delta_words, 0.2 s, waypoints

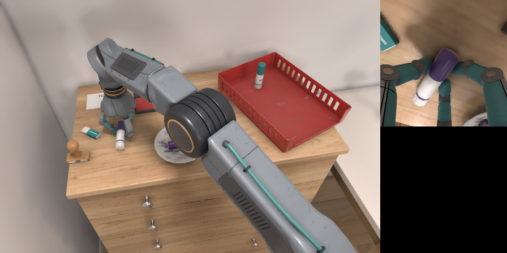R -210 662 597, -4 100 0, 99 4 10, 25, tips 0 -25 147, 14 11 145, -15 11 145. Camera 682, -1 74 68, 100 1 0

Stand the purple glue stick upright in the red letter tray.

R right 13 up 34 away 4 tipaway 0 close 15t500507498i497495498m504496498
